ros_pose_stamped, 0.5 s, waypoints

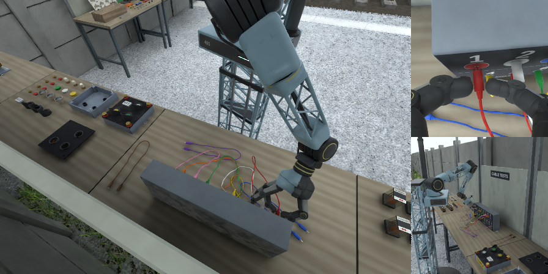R 473 575 161, 61 11 -78, 17 -99 0, 14, tips 0 -20 158, 30 97 175, 0 17 161, -30 96 175. Camera 780 546 855, -43 -46 -78, -70 71 -3
pose: {position: {x: 0.4726, y: 0.5755, z: 0.1606}, orientation: {x: -0.941, y: -0.081, z: -0.327, w: 0.030}}
gripper: {position: 0.0141}
thumb: {thumb_x: 0.0000, thumb_y: -0.0200, thumb_z: 0.1583}
index: {index_x: 0.0303, index_y: 0.0970, index_z: 0.1752}
middle: {middle_x: 0.0000, middle_y: 0.0174, middle_z: 0.1614}
ring: {ring_x: -0.0303, ring_y: 0.0959, ring_z: 0.1751}

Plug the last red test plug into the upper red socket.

pose: {position: {x: 0.4649, y: 0.5729, z: 0.1558}, orientation: {x: -0.941, y: -0.082, z: -0.327, w: 0.030}}
gripper: {position: 0.0127}
thumb: {thumb_x: 0.0000, thumb_y: -0.0181, thumb_z: 0.1582}
index: {index_x: 0.0303, index_y: 0.1196, index_z: 0.1607}
middle: {middle_x: 0.0000, middle_y: 0.0156, middle_z: 0.1604}
ring: {ring_x: -0.0303, ring_y: 0.1212, ring_z: 0.1597}
